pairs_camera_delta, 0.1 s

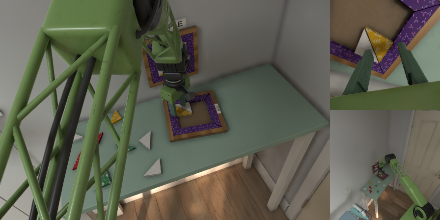R 51 -2 979, 12 67 74, -61 64 -47, 48. Base. Camera 759, -12 -67 -74

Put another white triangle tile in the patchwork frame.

position x=-33 y=-6 z=-15 rotation rx=-0.1 ry=-0.7 rz=-0.7 grip=+4 | base forward=+0 left=+0 turn_left=+0.0
